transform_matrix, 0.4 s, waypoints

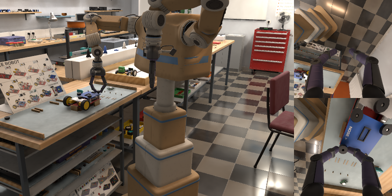R 251 -342 91, 0 0 -100, 71 -70 1, 18, tips 0 -17 145, 0 17 146. L 308 307 301, 0 -1 -100, 63 78 0, 31, tips 0 24 146, 0 -23 147. Base. Camera 907 1163 588, -53 -79 -32, -83 55 2
right matrix: 0.703 0.711 0.004 0.251 0.711 -0.703 -0.004 -0.342 0.000 0.006 -1.000 0.091; gripper: 0.018; thumb: 0.000 -0.017 0.145; index: 0.000 0.017 0.146
left matrix: -0.780 0.626 0.000 0.308 0.626 0.780 -0.005 0.307 -0.003 -0.004 -1.000 0.301; gripper: 0.031; thumb: 0.000 0.024 0.146; index: 0.000 -0.023 0.147
base: 0.000 0.000 0.000

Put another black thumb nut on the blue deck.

right matrix: 0.713 0.701 0.004 0.251 0.701 -0.713 -0.004 -0.343 0.000 0.005 -1.000 0.088; gripper: 0.003; thumb: 0.000 -0.005 0.141; index: 0.000 0.000 0.139
left index: 0.000 -0.024 0.147
